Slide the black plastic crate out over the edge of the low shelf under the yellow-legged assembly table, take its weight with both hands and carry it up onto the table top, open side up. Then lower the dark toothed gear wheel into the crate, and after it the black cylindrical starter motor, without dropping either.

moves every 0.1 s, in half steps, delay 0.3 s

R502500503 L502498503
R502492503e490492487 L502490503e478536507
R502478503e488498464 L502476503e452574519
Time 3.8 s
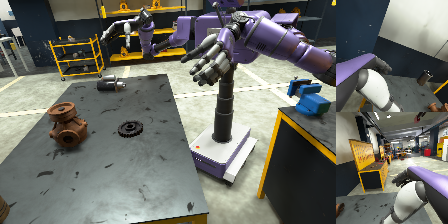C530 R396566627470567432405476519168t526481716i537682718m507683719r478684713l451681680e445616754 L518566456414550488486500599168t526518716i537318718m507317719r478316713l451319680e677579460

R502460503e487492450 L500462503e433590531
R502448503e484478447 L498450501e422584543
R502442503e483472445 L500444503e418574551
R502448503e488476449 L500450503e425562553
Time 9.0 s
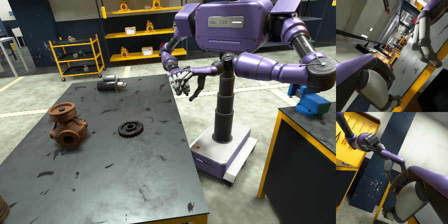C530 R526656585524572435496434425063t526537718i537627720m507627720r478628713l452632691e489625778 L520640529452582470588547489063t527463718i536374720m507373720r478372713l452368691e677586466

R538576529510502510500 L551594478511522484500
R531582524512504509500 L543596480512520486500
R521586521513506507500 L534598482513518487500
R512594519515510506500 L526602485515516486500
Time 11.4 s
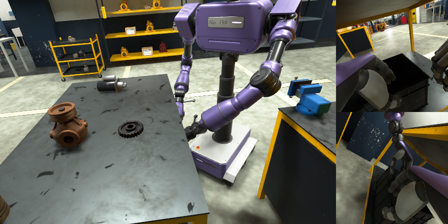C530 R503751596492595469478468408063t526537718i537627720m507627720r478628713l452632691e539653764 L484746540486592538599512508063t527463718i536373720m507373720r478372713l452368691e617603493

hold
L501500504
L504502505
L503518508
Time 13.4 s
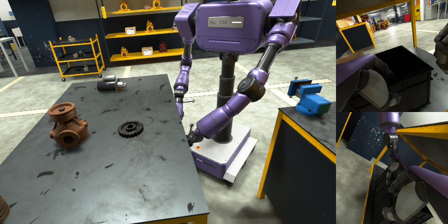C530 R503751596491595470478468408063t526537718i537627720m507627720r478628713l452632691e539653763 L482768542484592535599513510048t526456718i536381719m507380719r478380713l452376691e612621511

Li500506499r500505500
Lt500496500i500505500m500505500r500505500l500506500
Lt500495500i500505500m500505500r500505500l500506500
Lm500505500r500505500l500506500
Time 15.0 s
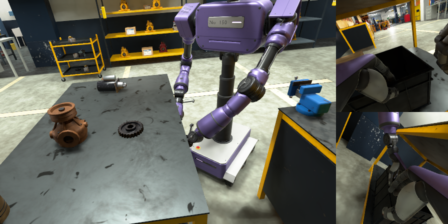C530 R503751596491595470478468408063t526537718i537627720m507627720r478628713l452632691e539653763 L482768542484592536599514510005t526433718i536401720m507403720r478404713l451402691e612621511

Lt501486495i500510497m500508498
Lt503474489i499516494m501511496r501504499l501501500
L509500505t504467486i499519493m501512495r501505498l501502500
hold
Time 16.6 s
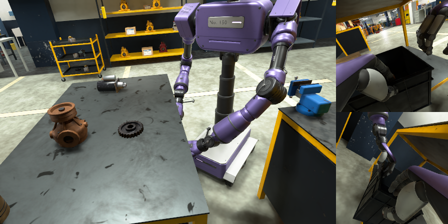C530 R503751596491595470478468408063t526537718i537627720m507627720r478628713l452632691e539653763 L516768532488592536599515494000t527428717i537403719m507404720r478403713l451402691e634616492

L572498475502506496500
L561498481502504496500
L539498488
hold
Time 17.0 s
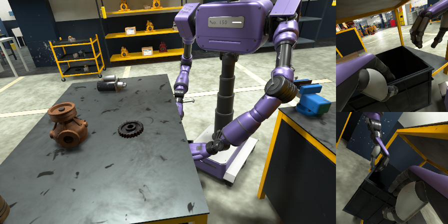C530 R503751596491595470478468408063t526537718i537627720m507627720r478628713l452632691e539653763 L530768527490592537598515488000t527428717i537404719m507404720r478403713l451402691e642611485

L504498502500500497500
Lm501512494l502502500
Lt503473490i499515494m501510495r500503499l501502500
Lt501489496i499506498m500504498r500501499l500501500
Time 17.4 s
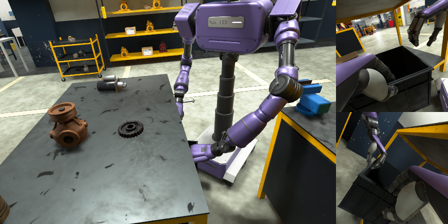C530 R503751596491595470478468408063t526537718i537627720m507627720r478628713l452632691e539653763 L534768525492592538598515486000t527429717i537404719m507404720r479404713l452402691e644610484

Lt500501500i500499500m500499500r500499500l499499500
Lt500502500i500498500m500498500r500498500l500497500
Lt500503500i500497500m500497500r500497500l500497500
Lt500503500i500497500m500496500r500496500l500496500
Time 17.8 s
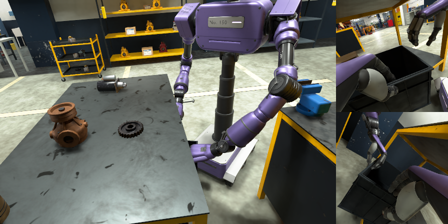C530 R503751596491595470478468408063t526537718i537627720m507627720r478628713l452632691e539653763 L534768525492592538598514486001t527430717i537403719m507404720r478403712l452402691e643610484

Lt500511500i500490500m500490500r500490500l500489500
Lt500519500i500483500m500483499r500483500l500484500
Lt500521501i500482500m500483499r500482500l500486500
Lm500488500l500486500
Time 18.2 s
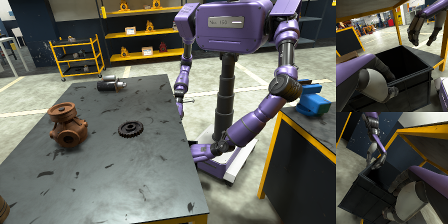C530 R503751596491595470478468408063t526537718i537627720m507627720r478628713l452632691e539653763 L535768525492592538598514487011t527435717i537398719m507398720r478398713l452396691e644610483

Lr500494500
hold
hold
hold
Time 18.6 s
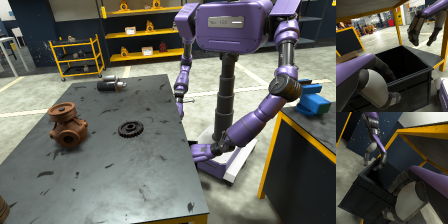C530 R503751596491595470478468408063t526537718i537627720m507627720r478628713l452632691e539653763 L534768525492592538598514487049t526455718i537380719m507380720r478380713l452377691e644610483

L501496502t500501500l500499500
R503500500 L503474498t500508500i500493500m500493500r500493500l500493500
R504502502 L505446494l500493500
R504500499499500498500 L505420481502498499500t500506500e491436469
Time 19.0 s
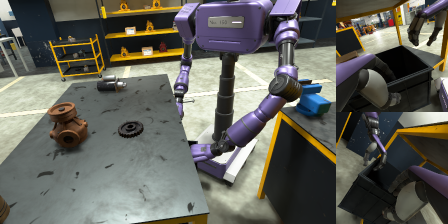C530 R503751596491595470478468408063t526537718i537627720m507627720r478628713l452632691e539653763 L534768525492592538598514487049t526456718i537380719m507380720r478379713l452376691e644610483

R505498496 L508410471502494496500e490420465
R502496493497502500500 L511416449504486492500
R500494493 L518430431506478488500
R498494494497500502500 L521444416506472485500
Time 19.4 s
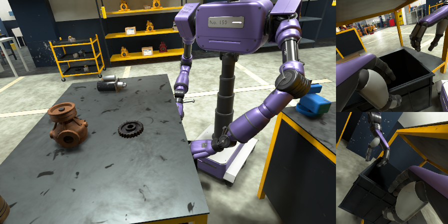C530 R504751595492595469478468408063t526537718i537627720m507627720r478628713l452632691e539653763 L535750519491593536599512492064t526463718i537373720m507373720r478372713l452369691e650597475

R495492491 L515452411506470485500
R497494492498500501500 L508466408503468485500
R497492492497500502500 L499478407502468486500
R498494494 L492494408500468487500
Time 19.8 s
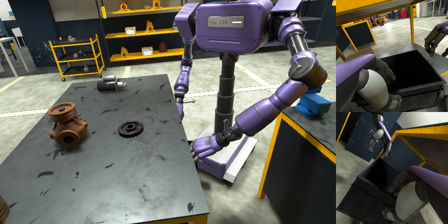C530 R503750593491594467478466409063t526537718i537627720m507627720r478628713l452632691e540654762 L538738501492593537599503514064t526463718i537373720m507373720r478372713l452369691e657583468

R497494492498500504500 L485502405499468488500
R495494491 L480512405497466487500
R497494492497500502500 L474520404496464488500
R495494494497500502500 L473524410495464491500
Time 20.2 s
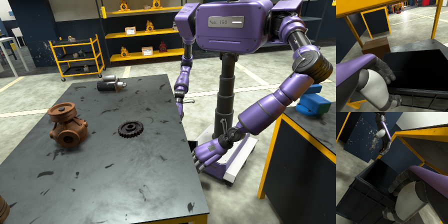C530 R502749592489593466479464409063t526537718i537627720m507627720r478628713l452632691e541655761 L537737483492593537593494536064t526463718i537373720m507373720r478372713l452369691e655577466

R494494492497500502500 L478522416494464492500
R494490489497500502500 L483516425497464492500
R494490489498502504500 L488512436498464494500
R493492490496502505500 L491504449499464496500
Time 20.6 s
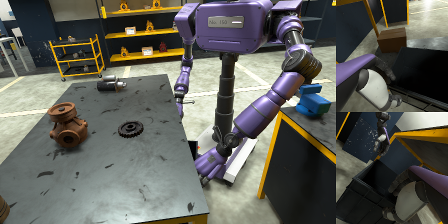C530 R501748589487592464479462410063t526537718i537627720m507627720r478628713l452632691e541655760 L531742463490593536580486558064t526463718i537373720m507373720r478372713l452369691e644576469

R494490489495500504500 L502500463502464496500e483526513
R494490489495500504500 L503494475506468498500e497530510
R493492490 L509494488507476500500e508532507
R498496494498500501500 L512496499504486502500e498524507
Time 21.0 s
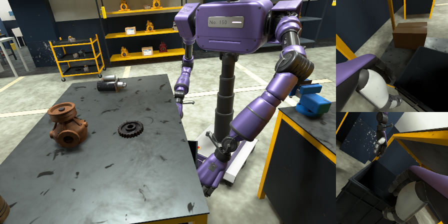C530 R499746586484591461480459411063t526537718i537627720m507627720r478628713l452632691e543656759 L529744450484592537559479578064t526463718i537373720m507373720r478372713l452369691e641578471

R500496500498500501500 Le489518509
R501498502 L506498511500500500500
hold
hold
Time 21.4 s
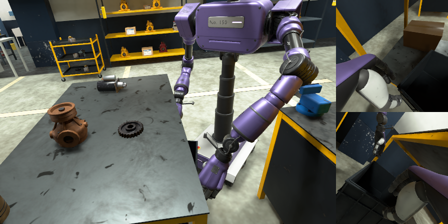C530 R498745585484590461480458411063t526537718i537627720m507627720r478628713l452632691e543657758 L529743448480590538552476582064t526463718i537373720m507373720r478372713l452369691e646581470

hold
hold
hold
R502498503 L507496515
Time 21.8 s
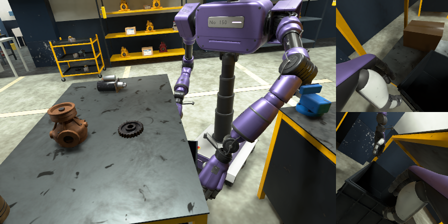C530 R498745585483590460480458412063t526537718i537627720m507627720r478628713l452632691e543657758 L529743448480590539552476582064t526463718i537373720m507373720r478372713l452369691e645580470

hold
L508496514
hold
hold
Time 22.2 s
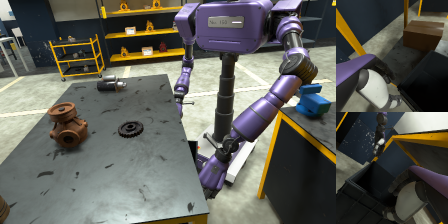C530 R498745585483590460480458412063t526537718i537627720m507627720r478628713l452632691e543657758 L529743448480590538552476582064t526463718i537373720m507373720r478372713l452369691e645580470

R495504496499502506500 L484512515502492499500e474546522
R490512493499502508500 L457524516503482498500e466578538
R487520490499502508500 L441536522503478498500e449594552
R482522486499500508500 L433536514500476500500e445596563
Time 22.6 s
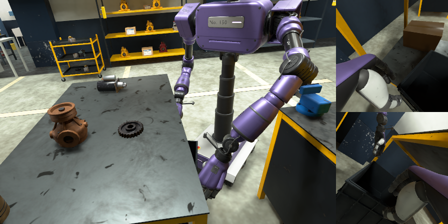C530 R497746585481590460481457412063t526537718i537627720m507627720r478628713l452632691e545657757 L526745449480590539548475584064t526464718i537373720m507373720r478372713l452369691e645583471

R481530489502498509500 L437536516496478501500e433586567
R479534489503498508500 L442534517491478502500e428572568
R478540491504496505500 L447532516488480504500e430562569
R480540490504494502500 L455532514488482504500
